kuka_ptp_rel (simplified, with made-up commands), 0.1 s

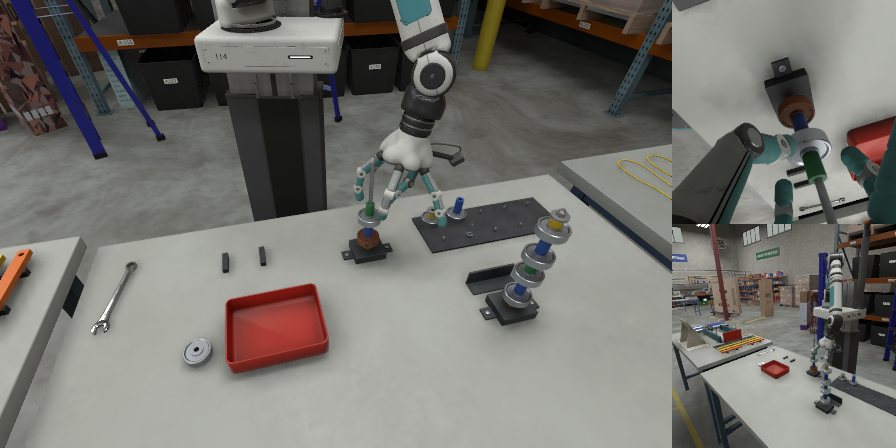R joints -51 44 106 -27 37 127, 422 341 125, 17 -22 -96, 58 -77 28, 68, tips 0 4 139, 110 -36 130, 36 50 146, -36 49 147, -110 -36 130. Torso joints 767. Base. Camera 999 274 575, -74 -6 -67, -7 100 -1

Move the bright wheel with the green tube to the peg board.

PTP_REL {A1 0.24, A2 0.82, A3 -0.15, A4 -0.54, A5 -0.65, A6 0.39}
GRIP(68.5)
